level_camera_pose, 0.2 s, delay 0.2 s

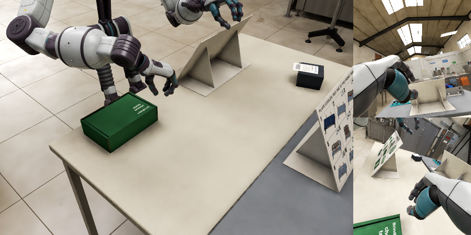R -65 654 968, -2 99 17, 96 -3 28, 18, tips 21 38 153, 30 77 155, 6 77 155. L 225 478 1219, 40 51 -76, -56 79 23, 28, tips 21 -34 153, 30 -82 155, 6 -82 155. Base. Camera 1618, 0 63 77, 100 0 0
R484664492498599517596497528018t500500500i500500500m500500500 L556619555540551424444579523028t500500500i500500500m500500500 B500500500

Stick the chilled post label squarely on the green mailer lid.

R484664492498599517596497528019 B508572488
